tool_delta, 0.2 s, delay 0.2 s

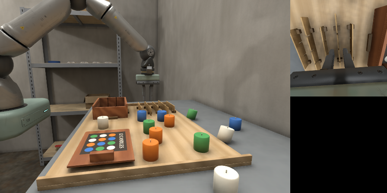R 11 139 765, 0 100 0, -99 0 -17, 22. Base. Camera 1013, 0 16 99, 100 1 0

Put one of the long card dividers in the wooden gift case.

R500500504500500500500
